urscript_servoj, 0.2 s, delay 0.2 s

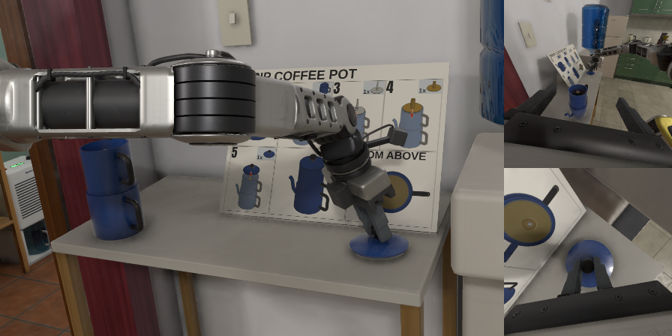R joints 57 87 -74 76 -102 56 43, 399 -647 35, 24 -26 -93, -74 -67 0, 22. L joints 43 33 -13 117 -74 76 -36, 394 66 331, 6 -97 -24, -99 -1 -17, 110. Torso joints 418. Camera -447 -728 418, 91 30 -30, 28 -95 -11
servoj([0.9897, 1.5140, -1.2978, 1.3277, -1.7826, 0.9813, 0.7562]) # right
rq_move(204) # right
servoj([0.7495, 0.5786, -0.2303, 2.0464, -1.2878, 1.3246, -0.6273]) # left
rq_move(0) # left
set_torso([0.418])

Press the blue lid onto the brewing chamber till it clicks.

servoj([1.0597, 1.5136, -1.2172, 1.5032, -1.8500, 1.1447, 0.8095]) # right
rq_move(255) # right
